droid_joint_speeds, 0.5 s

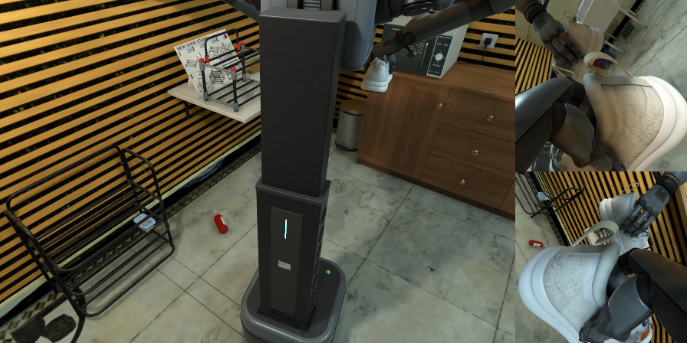R joints 67 87 -101 135 55 -15 -20, 456 -147 1141, 40 1 -91, -1 100 1, 72, tips 17 5 125, 28 95 126, 6 93 126, -17 92 121. L joints 64 88 -98 136 56 -16 -21, 455 152 1141, 40 0 -92, 0 100 0, 70, tips 17 4 124, 27 -84 125, 6 -81 125, -15 -79 121. Torso joints 924. Base. Camera -919 -243 1642, 73 33 -60, 40 -92 -2

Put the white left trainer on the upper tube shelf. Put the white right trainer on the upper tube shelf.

[-0.01, 0.01, 0.01, 0.02, -0.03, 0.00, 0.02, 0.41, 0.000, 0.000, 0.000, 0.000, 0.000, 0.000, 0.000, 0.000, 0.000, 0.000, 0.000, 0.000, -0.01, 0.01, 0.01, 0.02, -0.02, 0.00, 0.01, 0.43, 0.000, 0.000, 0.000, 0.000, 0.000, 0.000, 0.000, 0.000, 0.000, 0.000, 0.000, 0.000, 0.000, 0.272, 0.000, -0.005]
